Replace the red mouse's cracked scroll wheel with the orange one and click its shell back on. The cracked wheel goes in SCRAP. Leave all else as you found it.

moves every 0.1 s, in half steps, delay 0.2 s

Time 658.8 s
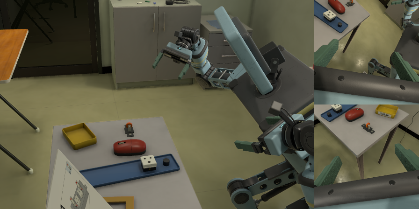C529 R512647580453552429412479543110e569681651 L567626441460547579578472557110e611671376

hold
R498502492500502498500
R491504478500508496496
R483506456502516494500
R474512435504524488497
R468514421504528486500e425472458
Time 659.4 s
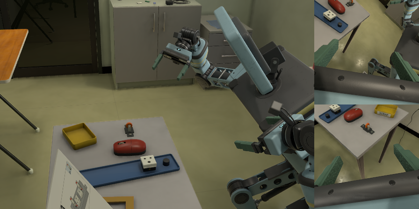C529 R510648575451554432414482548106e566678651 L567626441460547579578472557110e611671376

R468514413502530486497e406482430
R468514409502532484500
R468514411504532484497
R468514411504532486500
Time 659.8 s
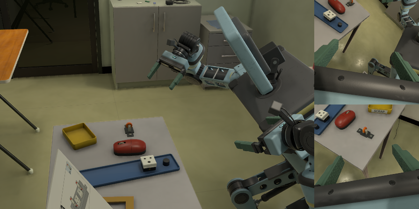C529 R503651556444562445425490566100e548672637 L567626441460547578578472557110e611671376

R468514411504532486497
R468514413502532484500e444458407
R468514413502530484497e458438421
R468514413504530486500e464434421
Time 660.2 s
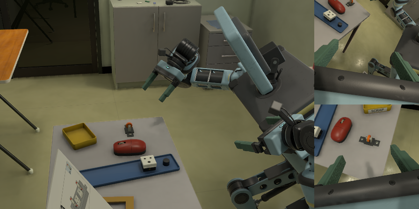C529 R496654536441571461442496582094e532665616 L567626441460547579578472557110e611671376

R468514413504532484497e470436413
R468516413502532484500e478438407
R470514413502532484497e485446400
R470514415502530484500e493458394
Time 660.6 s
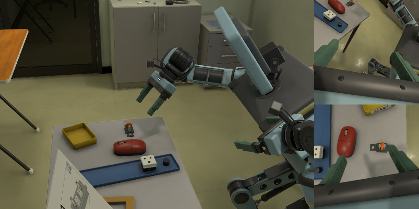C529 R489657517442578478463499593088e525651597 L567626441460547578578472557110e611671376

R470512415502528486500e499474388
R476510431502524488500e506482406
R485510452500516492500e506490434
R491502474498508496500
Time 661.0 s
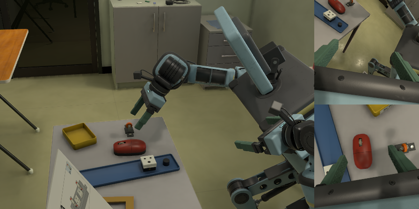C529 R483660499448585492484499599085e525644573 L567626440460547579578472556110e611671376

hold
hold
R500500500500500500500
R500500500
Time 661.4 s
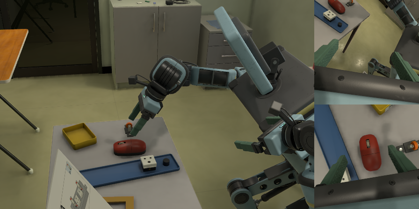C529 R482661496449586494488500599085e526643569 L567626441460547579578472557110e611671376

hold
R496510500
R494526500
R490546502
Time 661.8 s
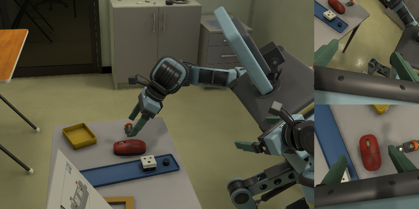C529 R482661496449586494488500599085e525644569 L567626441460547579578472557110e611671376

R488564502500502500495
R490562500
R494548500
R498528500
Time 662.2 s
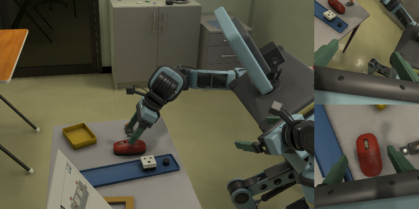C529 R480673496449586495489499599080e525650571 L567626441460547579578472557110e611671376

hold
hold
R500502500500500500496
R500510502
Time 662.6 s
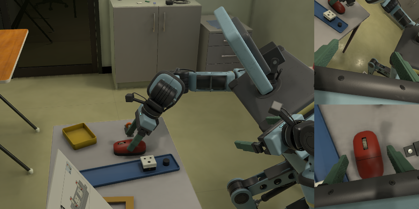C529 R480677496449586495489500599080e524653571 L567626441460547579578472557110e611671376

R500520502
R498520500
R498512500
R500506500
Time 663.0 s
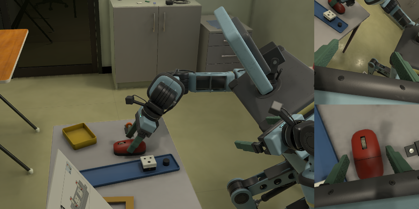C529 R479680496449586495489499599076e524654572 L567626441460547579578472557110e611671376

hold
hold
R500500500500500498460
R500500500500500498460
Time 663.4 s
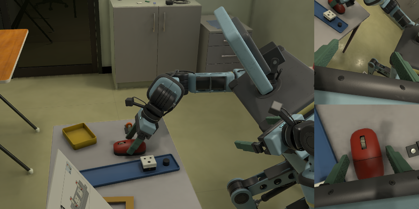C529 R479681497449586495489500599076e524655572 L567626441460547579578472557110e611671376

R500500500500500500460
R500500500500500500460
R500500500500500500490
R500500500500500500490
